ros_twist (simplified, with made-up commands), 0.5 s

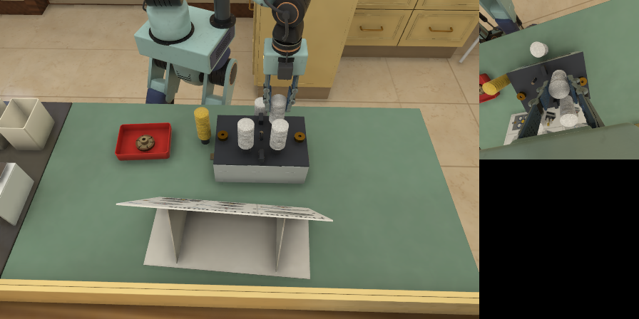R 225 436 199, 1 0 -100, -36 93 0, 41. Camera 838 583 858, -51 -22 -83, -39 92 0

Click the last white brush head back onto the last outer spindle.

twist: {linear: {x: 0.000, y: 0.000, z: 0.014}, angular: {x: 0.00, y: 0.00, z: 0.00}}
gripper: {position: 0.058}
